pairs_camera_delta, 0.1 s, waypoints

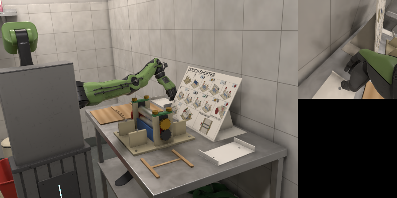R 139 -16 1671, 17 81 55, 58 37 -73, 28, tips 15 25 124, 21 68 125, 4 68 125, -13 69 122. Base. Camera 533, -6 -96 -28

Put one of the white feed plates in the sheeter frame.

position x=-2 y=+0 z=+0 rotation rx=+0.0 ry=-0.1 rz=-0.2 grip=-1 thumb thumb_x=+0 thumb_y=+0 thumb_z=+0 index index_x=+0 index_y=+1 index_z=+0 middle middle_x=+0 middle_y=-1 middle_z=-1 ring ring_x=+0 ring_y=+0 ring_z=+0 | base forward=+0 left=+0 turn_left=+0.1
